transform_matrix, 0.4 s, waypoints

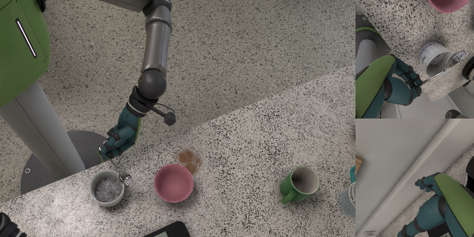R 587 -198 303, 73 66 -15, 56 -72 -42, 96, tips 15 -12 123, 21 106 124, 4 106 125, -13 107 122, -28 104 102. L 360 27 91, -17 -98 -8, -15 -5 99, 0, tips 14 -39 123, 23 -51 125, 5 -51 125, -10 -43 56, -22 -42 51. Camera 678 -141 954, -24 38 -89, 77 63 6
right matrix: 0.386 0.559 0.734 0.587 -0.221 -0.716 0.662 -0.198 0.896 -0.417 -0.153 0.303; gripper: 0.096; thumb: 0.015 -0.012 0.123; index: 0.021 0.106 0.124; middle: 0.004 0.106 0.125; ring: -0.013 0.107 0.122; little: -0.028 0.104 0.102
left matrix: 0.973 -0.153 -0.175 0.360 -0.185 -0.053 -0.981 0.027 0.141 0.987 -0.080 0.091; gripper: 0.000; thumb: 0.014 -0.039 0.123; index: 0.023 -0.051 0.125; middle: 0.005 -0.051 0.125; ring: -0.010 -0.043 0.056; little: -0.022 -0.042 0.051

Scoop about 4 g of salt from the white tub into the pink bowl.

right matrix: 0.386 0.559 0.734 0.587 -0.220 -0.717 0.662 -0.198 0.896 -0.417 -0.154 0.303
left matrix: 0.990 -0.117 -0.072 0.401 -0.082 -0.076 -0.994 0.061 0.111 0.990 -0.085 0.099; thumb: 0.013 -0.051 0.119; index: 0.022 -0.045 0.122; middle: 0.005 -0.045 0.122; ring: -0.010 -0.043 0.055; little: -0.021 -0.042 0.051
